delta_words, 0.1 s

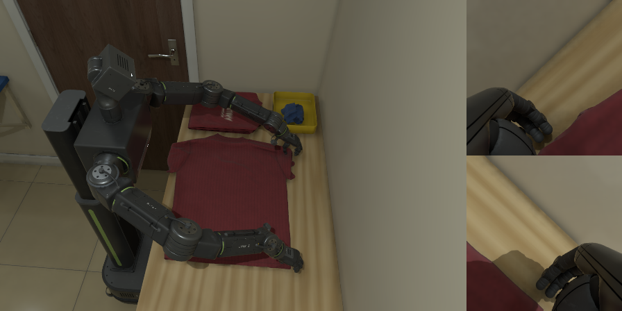R 207 1241 558, 0 100 0, 100 0 -8, 31, tips 12 18 104, 18 61 105, 3 62 105, -10 62 102, -24 64 92. L 271 1241 1083, 0 100 0, -100 0 8, 31, tips 12 -17 104, 18 -61 105, 3 -61 105, -11 -62 102, -23 -64 92. Base. Camera 1265, 0 76 65, 100 -1 0

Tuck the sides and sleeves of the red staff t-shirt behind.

R down 11 away 1 tipaway 0 open 1t500500500i500500500m500500500r500500500l500500500 L down 11 tipaway 0 open 1t500500500i500500500m500500500r500500500l500500500 B500500500
